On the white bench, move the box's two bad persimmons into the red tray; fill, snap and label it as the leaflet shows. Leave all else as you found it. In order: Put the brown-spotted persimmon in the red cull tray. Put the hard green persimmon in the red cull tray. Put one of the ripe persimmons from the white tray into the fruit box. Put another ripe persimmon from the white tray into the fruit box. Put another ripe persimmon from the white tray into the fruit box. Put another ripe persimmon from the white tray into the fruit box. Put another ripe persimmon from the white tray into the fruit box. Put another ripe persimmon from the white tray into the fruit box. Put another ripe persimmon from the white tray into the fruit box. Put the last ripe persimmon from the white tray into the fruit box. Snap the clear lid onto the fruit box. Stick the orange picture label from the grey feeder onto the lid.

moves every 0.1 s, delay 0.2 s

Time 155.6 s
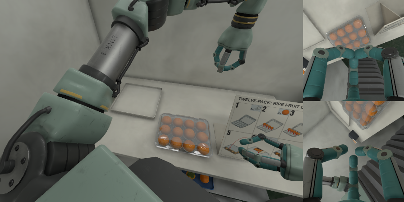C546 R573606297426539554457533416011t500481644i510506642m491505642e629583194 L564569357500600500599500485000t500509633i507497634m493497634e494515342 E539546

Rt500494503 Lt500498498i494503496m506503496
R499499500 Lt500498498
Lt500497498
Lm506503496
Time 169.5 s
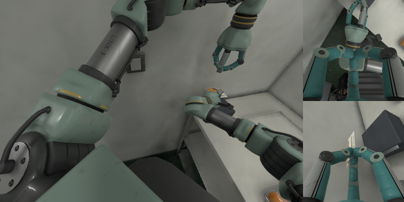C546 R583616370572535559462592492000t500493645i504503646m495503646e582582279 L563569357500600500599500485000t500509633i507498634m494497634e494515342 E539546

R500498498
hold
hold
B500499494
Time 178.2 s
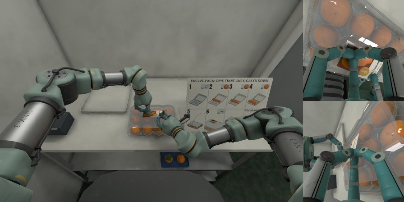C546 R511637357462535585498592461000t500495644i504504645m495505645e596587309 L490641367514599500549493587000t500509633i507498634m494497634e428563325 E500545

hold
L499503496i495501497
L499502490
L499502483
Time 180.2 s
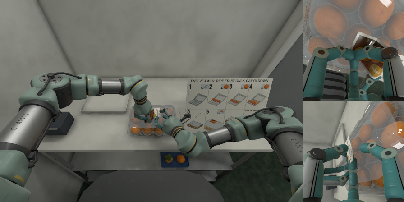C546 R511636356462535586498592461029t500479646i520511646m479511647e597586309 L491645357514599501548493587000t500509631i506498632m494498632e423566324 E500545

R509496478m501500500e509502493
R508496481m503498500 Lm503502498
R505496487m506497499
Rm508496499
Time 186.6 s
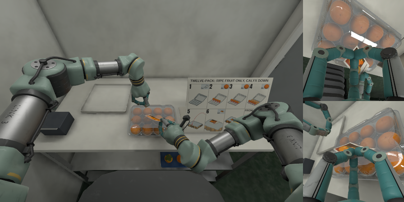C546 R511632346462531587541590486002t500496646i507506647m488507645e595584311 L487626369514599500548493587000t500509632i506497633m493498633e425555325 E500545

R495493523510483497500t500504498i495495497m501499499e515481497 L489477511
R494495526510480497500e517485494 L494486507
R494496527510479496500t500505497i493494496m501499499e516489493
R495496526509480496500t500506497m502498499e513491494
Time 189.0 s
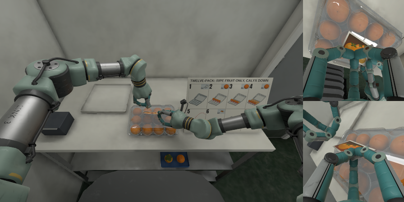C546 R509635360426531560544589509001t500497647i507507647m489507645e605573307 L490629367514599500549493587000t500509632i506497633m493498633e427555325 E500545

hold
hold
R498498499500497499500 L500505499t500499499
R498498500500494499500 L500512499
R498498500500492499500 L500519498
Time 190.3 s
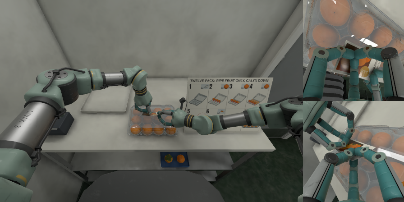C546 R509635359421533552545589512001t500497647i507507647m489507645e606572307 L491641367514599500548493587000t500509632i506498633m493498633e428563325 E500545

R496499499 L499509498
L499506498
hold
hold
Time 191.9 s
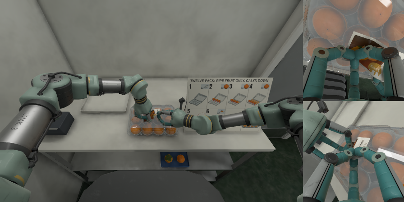C546 R509636360421533552545589512001t500497647i507506647m489507645e606572308 L491645358514599500548493587000t500510631i506499632m493499632e424565324 E500545

Ri494494496 L508502511i498501499m502502498
Rt500500498i498496497m499500500 L506502508t500501501i501499501m499500500
R499498500t500492499i504500498m497500501 L503502504t500499501m501500500
R499497501t500487499i508503499m495500501 Li500500501
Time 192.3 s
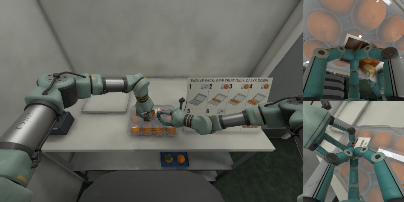C546 R509635360421533552545589512001t500497647i507506648m490508645e606572308 L493645361514599500548493587000t500509631i505497632m493498632e427566325 E500545

R499497502t500488500i508504500m495500502 Lt500498501m502501500
R499497501i507504501m494500502 Lt500497501
R499498501i505503501m494500502 Li499502501m503501500
Ri502502500 Lt500501500i500501500m501500499
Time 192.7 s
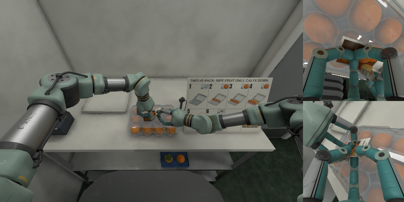C546 R509635360421533552545589512013t500485646i512507646m488509645e606572308 L493645362514599500548493587000t500509632i506496632m493497633e429566325 E500545

Ri500501500m495500502 Lt500498499i497503498m504503497
Ri499500500 Lt500496497i494505495m507504494
Rm495501502 Lt500495497i493505495m508505494
Lt500495497m509504494
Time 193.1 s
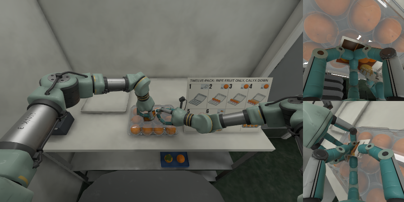C546 R509635361421533552545589512020t500482647i516510647m485509646e606572308 L493645362514599500548493587000t500508632i506496632m493496633e428566325 E500545

R499498499m501500500
Rm503500499
hold
R500499497
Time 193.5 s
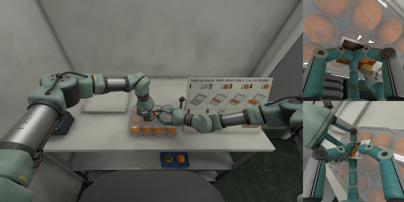C546 R509635361421533552545589512022t500482647i515509647m481509648e606572308 L494645362514599500548493587000t500507631i505496631m493497632e429566325 E500545

R501499494
R501499492
R501498492 Lt500497499i495504498m506503497
R501498492 Lt500499500i498502500m503501499
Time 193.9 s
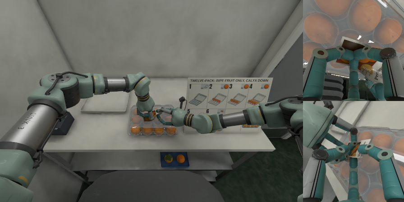C546 R509635360421533552545589512020t500482647i515509647m484509647e607572307 L494645362514599500548493587000t500507632i505496631m493497632e429566325 E500545

R501498493
R500499494 Li499502499
Lt500499499
hold
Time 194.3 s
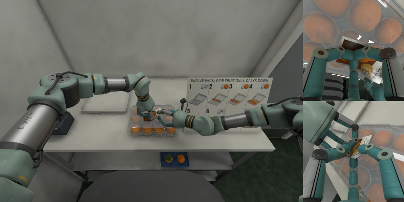C546 R510635358421533552545589512020t500482647i515509647m484509647e608572307 L494645362514599500548493587000t500508632i505496632m493497633e429566325 E500545

hold
Lm502502498
R500498498
R502498493 Li499502499
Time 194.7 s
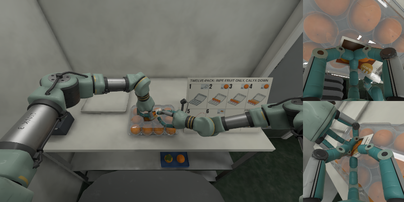C546 R510635357421533552545589512020t500482647i515509647m484509647e608572306 L494645362514599500548493587000t500508632i506496631m493497632e429566325 E500545

R506498488
R508499484
R511498481
R516497478e520506480
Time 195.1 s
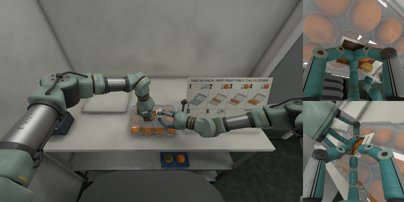C546 R511635355421533552545589512020t500482647i515509647m484509647e609571305 L494645362514599500548493587000t500508631i505496631m493497632e429566325 E500545

R524495476t500496500i504502500m497502500e526503474 Li500502500
R533492475500504500500t500488500i511506500m490506500e531499468
R540489475500508500500t500480500i517510500m483509500e534498461
R543487477500512500500t500484500m486508500 Lm502501499
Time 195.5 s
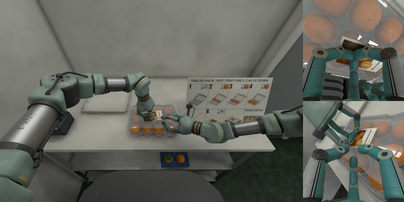C546 R518634347422533553545589512023t500480647i517510647m483510647e618572296 L494645362514599500548493587000t500508631i506496631m493497632e429566325 E500545

R541486480500513500500
R534488484500512500500i504502500e523498464
R525491489500509500500e517499472
R514495493e509500484
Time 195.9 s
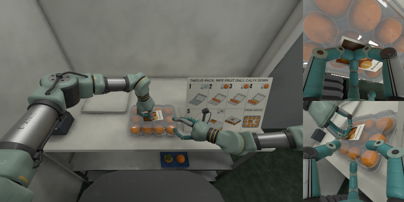C546 R531630341428533562546589507057t500463647i531519647m469518647e627570285 L493645362514599500548493587000t500508631i506496631m493497632e428566325 E500545

R505497497500502500500e503501494
hold
hold
hold
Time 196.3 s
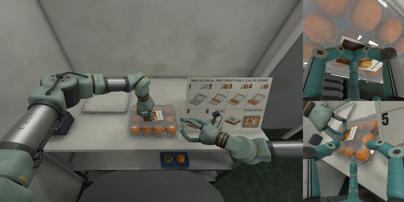C546 R538628339434533567546589503059t500462647i533519647m467519647e632570278 L493645363514599500548493587000t500508631i506496631m493497632e428566326 E500545

L507502500
L516502500
L524502500
L527502500
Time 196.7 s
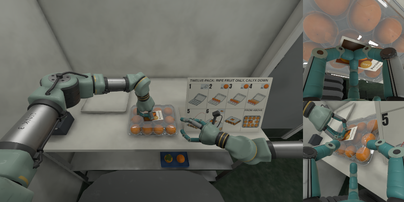C546 R538628338434533567546589503059t500462647i533519647m467519647e632570278 L494645363514599500548493587000t500508631i506496631m493497632e429566326 E500545

L528502500m501502499
L528503500
L526502499
L523502497
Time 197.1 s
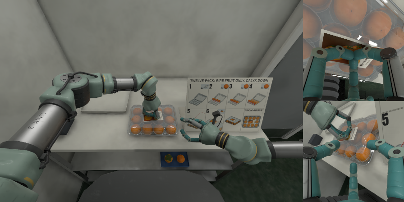C546 R538628339434533567546589502059t500462647i533519647m467519647e632570278 L502645363514599500548493587000t500508631i506496631m493497632e437567326 E500545

L515502489
L506502481
L492502480
L478502484
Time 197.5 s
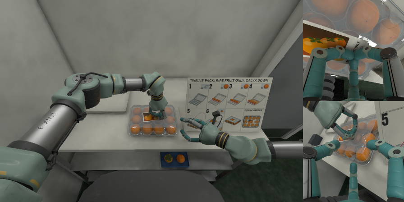C546 R538628338434533567546589502059t500462647i533519647m467519647e632570278 L510645363514599500548493587000t500508631i507497631m493497632e445567327 E500545

L468502490t500499500
L465502493
L465502494
L465502494t500498499i498501499m504502498
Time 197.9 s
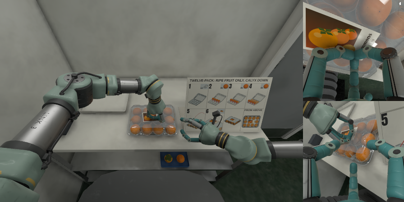C546 R538628338434533567546589503059t500462647i533519647m467519647e631570278 L505645358514599500548493587000t500508631i506497631m492498632e437567326 E500545

L467502494t500495498i495503497m507503496
L470502496t500495497i494503496m508503495
L478502505m508503495
L486502516
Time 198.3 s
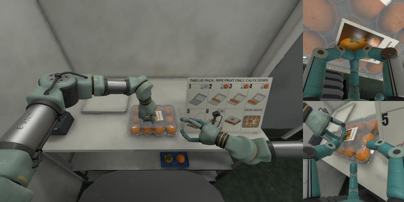C546 R538628338434533567546589503059t500462647i533519647m467519647e632570278 L495645356514599500548493587000t500508631i505497631m493498632e426566325 E500545

L493502525t500495498
L499501527
L510502520t500499500i498501500m503501499
L521502512
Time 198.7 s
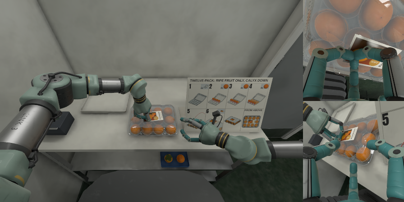C546 R538628339434533567546589503059t500462647i533519647m467519647e632570278 L489645361514599500548493587000t500508631i505497631m493498632e424566325 E500545

L529502506i499502500m503501499
L532502503
L532502502
L532502502
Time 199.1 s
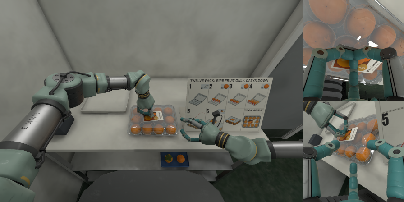C546 R538628339434533567546589502059t500462647i533519647m467519647e632570278 L496645367514599500548493587000t500508631i506496631m493497632e436566326 E500545

L530502502
L526502502
L517502501
L509502499
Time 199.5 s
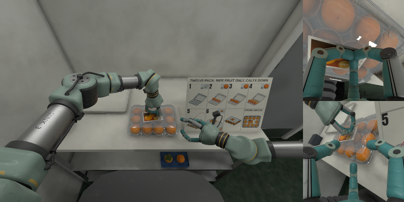C546 R538628338434533567546589502059t500462647i533519647m467519647e632570278 L506645368514599500548493587000t500508631i506497631m493497632e444567327 E500545

hold
hold
Lt500499500
L499500498i499501500m502501499
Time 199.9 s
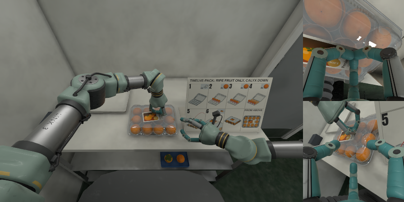C546 R538628338434533567546589502059t500462647i533519647m467519647e632570278 L510645369514599500548493587000t500508631i506497631m493497632e448568326 E500545

L495489498t500506502i505497502m496497501
L489475498t500519504i517490505m483490504
L478459498t500522505i525486506m476486505
L468450496t500523503i522487504m478487504
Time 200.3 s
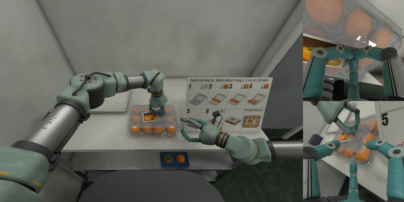C546 R538629338434533567546589502059t500462647i533519647m467519647e632570277 L509644368514599500548493587003t500511633i508496632m492496633e448567326 E500545

L463448496m487492502
L464451496
L471460497t500502501i502499500
L478470497t500500501i499500500m500499500
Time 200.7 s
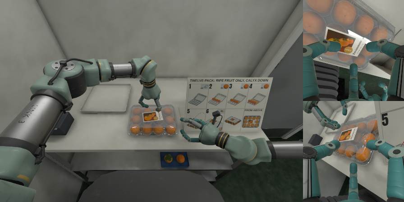C546 R538628338434533567546589503059t500462647i533519647m467519647e632570277 L499627368514599500548493587055t500536637i531482637m469482637e436556327 E500545

L487482498m501500500
hold
hold
hold
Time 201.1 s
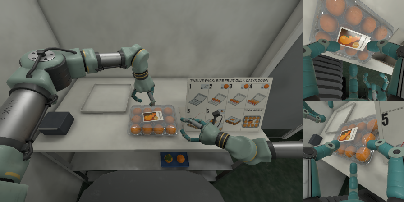C546 R538628338434533567546589502059t500462647i533519647m467519647e632570277 L492618367514599500548493587056t500536638i531482637m469482637e428548325 E500545

hold
hold
hold
hold
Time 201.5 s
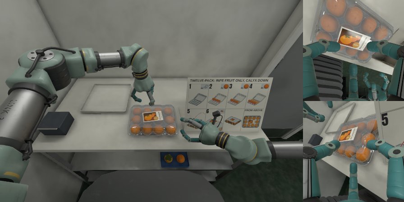C546 R538628338434533567546589502059t500462647i533519647m467519647e632570277 L492618367514599500548493587056t500536638i531482637m469482637e428548325 E500545

hold
hold
hold
hold
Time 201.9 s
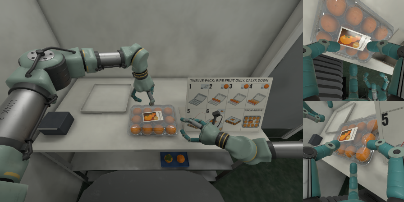C546 R538628338434533567546589502059t500462647i533519647m467519647e632570277 L492618367514599500548493587056t500536638i531482637m469482637e428548325 E500545

done
